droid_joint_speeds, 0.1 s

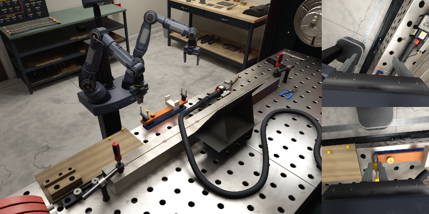R joints -63 41 -47 98 13 61 15, 381 -26 1052, 0 0 -100, -1 100 0, 14. L joints 58 7 16 90 -19 72 -107, 275 530 1100, 0 0 -100, 94 35 0, 92. Torso joints 558. Base. Camera 1516 -765 1988, -63 50 -59, 64 77 -2

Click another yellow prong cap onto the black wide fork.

[0.02, 0.03, 0.03, 0.06, 0.02, -0.10, -0.01, 1.00, 0.00, 0.00, 0.00, 0.00, 0.00, 0.00, 0.00, 0.16, 0.000, 0.000, 0.000, 0.00]
